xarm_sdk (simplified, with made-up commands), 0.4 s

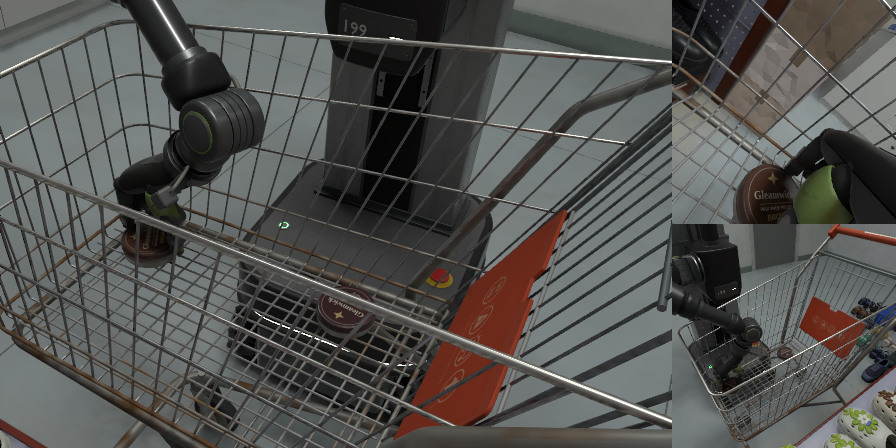R 396 -173 463, 2 1 -100, -17 -99 -1, 46, tips 16 6 113, 17 86 112, 6 50 63, -12 47 58, -26 44 53. Camera 917 255 1017, -73 -26 -63, -39 92 8
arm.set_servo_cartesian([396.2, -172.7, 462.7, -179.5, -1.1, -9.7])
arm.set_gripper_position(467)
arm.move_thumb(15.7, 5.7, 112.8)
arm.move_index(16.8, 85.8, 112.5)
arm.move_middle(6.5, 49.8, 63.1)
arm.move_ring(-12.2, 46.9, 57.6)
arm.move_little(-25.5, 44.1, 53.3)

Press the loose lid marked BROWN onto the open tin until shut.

arm.set_servo_cartesian([395.8, -172.5, 461.7, -179.1, -1.1, -9.8])
arm.set_gripper_position(497)
arm.move_thumb(15.5, 2.3, 112.6)
arm.move_index(16.9, 89.4, 111.4)
arm.move_middle(6.4, 49.8, 63.0)
arm.move_ring(-12.3, 47.0, 57.4)
arm.move_little(-25.5, 43.7, 53.4)
